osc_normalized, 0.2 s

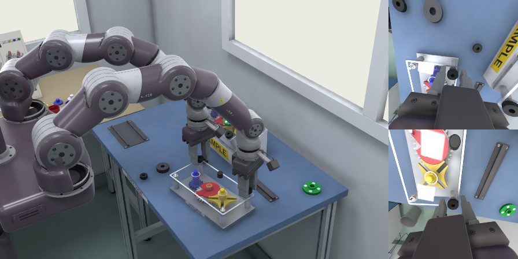R 546 -262 82, 0 0 -100, 92 40 0, 36. L 511 -51 81, -1 -1 -100, 99 10 -1, 36. Base. Camera -115 -1154 998, 41 74 -54, 86 -51 -4

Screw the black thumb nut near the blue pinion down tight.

[-0.001, -0.002, 0.002, 0.000, 0.005, 0.664, 0.23, -0.004, -0.001, 0.000, 0.005, 0.012, 0.664, 0.24, 0.000, 0.000, 0.000]
